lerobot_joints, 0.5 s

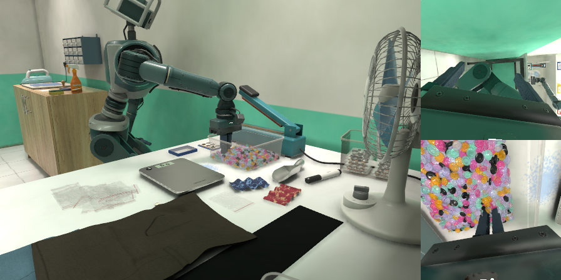R joints 68 94 -84 97 -91 73 62, 338 -547 773, 1 0 -100, -86 -50 0, 7. L joints -10 45 -102 45 64 96 58, 78 344 512, 80 -57 -18, -8 -41 91, 110. Torso joints 288. Base. Camera 86 -1528 1103, 19 94 -27, 98 -20 -1
{"right_j1.pos": 68.0, "right_j2.pos": 94.1, "right_j3.pos": -84.4, "right_j4.pos": 96.6, "right_j5.pos": -90.5, "right_j6.pos": 73.3, "right_j7.pos": 62.4, "right_grip.pos": 6, "left_j1.pos": -10.1, "left_j2.pos": 45.3, "left_j3.pos": -102.3, "left_j4.pos": 44.6, "left_j5.pos": 63.8, "left_j6.pos": 95.6, "left_j7.pos": 58.1, "left_grip.pos": 100, "t1.pos": 287.6, "forward.pos": 0.0, "left.pos": 0.0, "turn_left.pos": 0.0}

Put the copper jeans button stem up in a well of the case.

{"right_j1.pos": 70.7, "right_j2.pos": 86.0, "right_j3.pos": -78.7, "right_j4.pos": 87.1, "right_j5.pos": -91.1, "right_j6.pos": 81.7, "right_j7.pos": 60.9, "right_grip.pos": 0, "left_j1.pos": -10.1, "left_j2.pos": 45.3, "left_j3.pos": -102.3, "left_j4.pos": 44.7, "left_j5.pos": 63.8, "left_j6.pos": 95.6, "left_j7.pos": 58.0, "left_grip.pos": 100, "t1.pos": 287.6, "forward.pos": 0.0, "left.pos": 0.0, "turn_left.pos": 0.0}
